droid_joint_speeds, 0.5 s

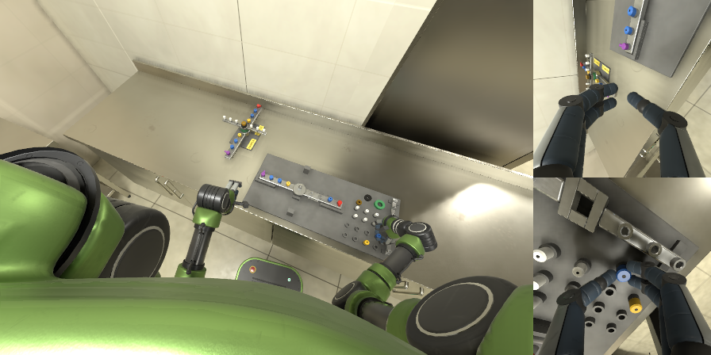R joints 41 -3 90 34 -74 107, 403 -432 39, -6 -4 -100, -89 -44 7, 13, tips 0 -16 145, 12 14 146, -12 15 146. L joints 0 -30 136 0 -96 0, 394 220 212, 77 0 -64, -64 0 -77, 13, tips 0 16 145, 12 -14 146, -12 -14 146. Torso joints 824. Base. Camera 94 15 941, 46 12 -88, 24 -97 0

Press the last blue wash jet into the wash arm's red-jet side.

[-0.06, -0.03, 0.18, -0.03, -0.09, 0.14, 1.00, 0.000, 0.007, -0.002, 0.000, -0.006, 0.000, 0.000, -0.005, -0.001, 0.00, 0.00, 0.00, 0.00, 0.00, 0.00, 0.89, 0.000, 0.000, 0.000, 0.000, 0.000, 0.000, 0.000, 0.000, 0.000, 0.000, 0.000, 0.000, 0.000]
